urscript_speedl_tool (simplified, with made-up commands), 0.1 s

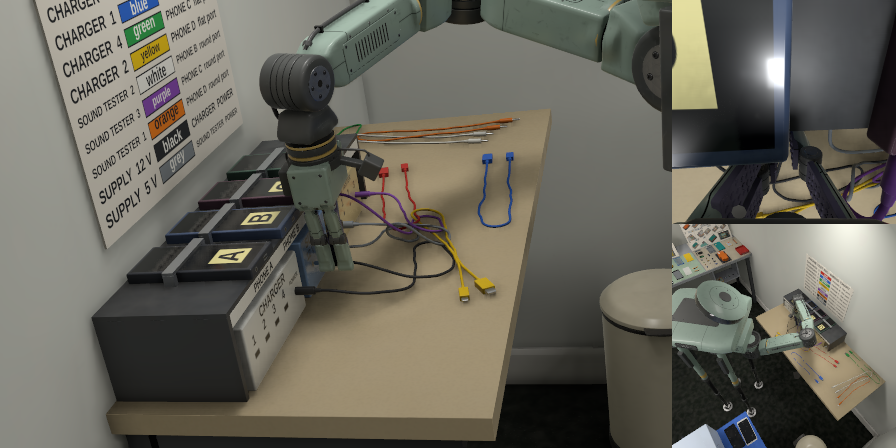R -87 511 1146, 3 99 10, 25 -11 96, 9. Base. Camera 1360, -6 38 92, 99 17 0

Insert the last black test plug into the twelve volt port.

speedl(in_tool([0.024, -0.004, 0.001, 0.00, 0.00, 0.00]), a=5)
rq_move(255)
set_base([0.000, 0.000, 0.00])
